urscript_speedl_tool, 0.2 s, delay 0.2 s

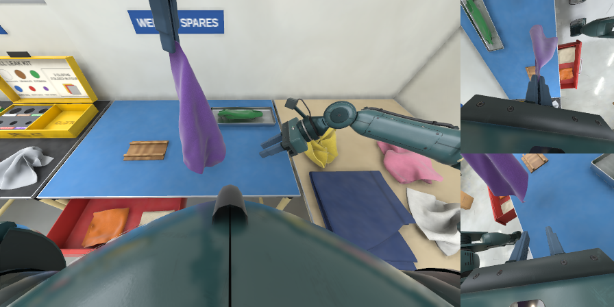R 110 375 313, -72 69 6, 24 16 96, 34. L -98 83 299, -13 98 15, -42 8 -90, 2. Base. Head 0 52. Camera 1336, 0 78 62, 100 0 0

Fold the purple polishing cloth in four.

speedl(in_tool([0.060, -0.005, -0.023, 0.09, 0.40, -0.28]), a=5) # right
rq_move(176) # right
speedl(in_tool([0.000, 0.001, 0.000, 0.11, 0.03, 0.52]), a=5) # left
rq_move(248) # left
set_base([0.000, 0.000, 0.00])
set_head([0.00, 0.00])
